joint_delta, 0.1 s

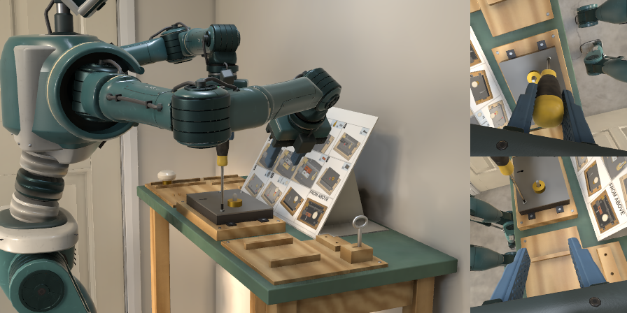R joints 82 77 -79 106 -53 74 114, 409 -258 192, 0 67 -74, 100 1 0, 48. L joints 102 4 -85 97 -78 94 -24, 352 -71 218, 0 0 -100, -88 47 0, 29. Torso joints 430. Base. Camera -223 -1514 477, 38 90 -20, 92 -39 0

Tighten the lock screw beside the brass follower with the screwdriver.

R500500500499500500500500 L484499510499487510295473 B500500500
